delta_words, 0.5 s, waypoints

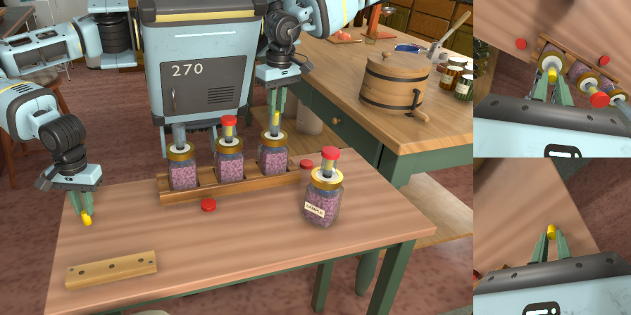R -370 582 675, 0 100 -1, -99 0 11, 17. L 104 410 878, -1 100 -1, -85 -1 -52, 17. Base. Camera 627, 0 54 84, 100 0 0

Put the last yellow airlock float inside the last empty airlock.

R right 0 tipaway 0 close 10 L down 1 tipaway 0 open 15 B500500500
